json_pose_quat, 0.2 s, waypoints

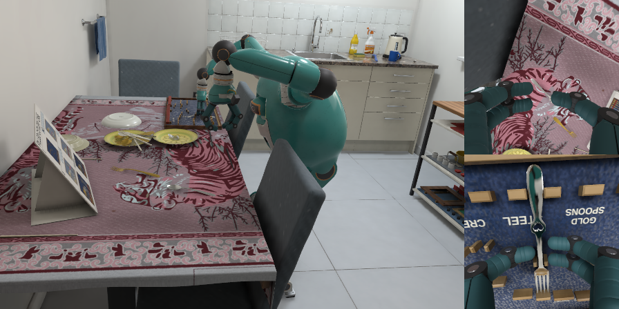R 363 -523 20, 7 4 -100, 4 100 5, 15, tips 0 -17 129, 12 16 131, -12 15 130. L 401 498 289, 0 0 -100, 94 34 0, 21, tips 0 20 130, 12 -18 130, -12 -18 130. Base. Camera 588 1640 690, -18 -91 -38, -98 17 6
{"right": {"position": [0.363, -0.523, 0.020], "rotation": [0.037, 0.023, 0.999, 0.023], "gripper": 0.015, "thumb": [0.000, -0.017, 0.129], "index": [0.012, 0.016, 0.131], "middle": [-0.012, 0.015, 0.130]}, "left": {"position": [0.401, 0.498, 0.289], "rotation": [0.001, -0.574, -0.819, 0.002], "gripper": 0.021, "thumb": [0.000, 0.020, 0.130], "index": [0.012, -0.018, 0.130], "middle": [-0.012, -0.018, 0.130]}, "base": [0.000, 0.000, 0.000]}

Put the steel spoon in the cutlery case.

{"right": {"position": [0.363, -0.523, 0.021], "gripper": 0.016, "middle": [-0.012, 0.016, 0.130]}, "left": {"gripper": 0.022, "thumb": [0.000, 0.021, 0.130]}}
